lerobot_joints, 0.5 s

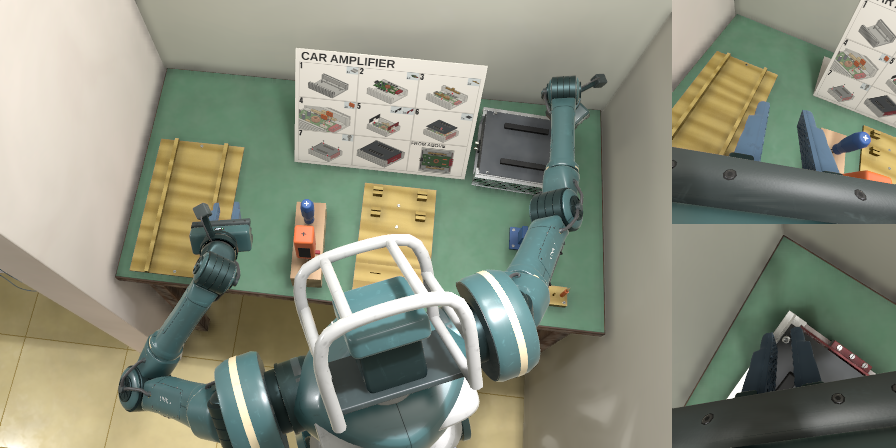R joints 51 46 -21 34 -153 71 47, 514 -682 94, 12 -39 -91, -95 -31 1, 16. L joints 29 39 -26 139 -152 88 36, 462 163 293, 78 -22 -58, -27 -96 1, 30. Torso joints 466. Base. Camera -94 101 1539, 34 -10 -93, -33 -94 -2
{"right_j1.pos": 50.8, "right_j2.pos": 46.4, "right_j3.pos": -20.6, "right_j4.pos": 33.9, "right_j5.pos": -153.1, "right_j6.pos": 70.8, "right_j7.pos": 47.4, "right_grip.pos": 14, "left_j1.pos": 28.9, "left_j2.pos": 38.6, "left_j3.pos": -26.3, "left_j4.pos": 139.0, "left_j5.pos": -151.8, "left_j6.pos": 88.3, "left_j7.pos": 36.2, "left_grip.pos": 27, "t1.pos": 465.7, "forward.pos": 0.0, "left.pos": 0.0, "turn_left.pos": 0.0}

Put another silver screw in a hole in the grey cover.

{"right_j1.pos": 48.0, "right_j2.pos": 47.2, "right_j3.pos": -19.4, "right_j4.pos": 38.5, "right_j5.pos": -152.4, "right_j6.pos": 72.3, "right_j7.pos": 47.1, "right_grip.pos": 14, "left_j1.pos": 28.9, "left_j2.pos": 38.5, "left_j3.pos": -26.3, "left_j4.pos": 139.0, "left_j5.pos": -151.9, "left_j6.pos": 88.3, "left_j7.pos": 36.2, "left_grip.pos": 27, "t1.pos": 465.8, "forward.pos": 0.0, "left.pos": 0.0, "turn_left.pos": 0.0}
